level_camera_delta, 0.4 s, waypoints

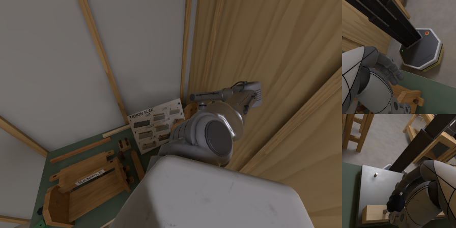R 246 662 580, 1 100 0, 0 0 -100, 26, tips 15 30 133, 26 73 135, 7 72 135, -11 47 60. L -519 457 -22, -27 95 18, -95 -29 10, 44, tips 14 -21 134, 25 -81 135, 7 -81 136, -11 -44 71. Base. Head -75 42. Camera 1596, 0 67 75, 100 0 0

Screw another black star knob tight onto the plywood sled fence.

R499506501500500500485t495538484i496478492m499481491r500499500 L499501499500500500499t500500500i500499500m500500500r500500499 B499499500
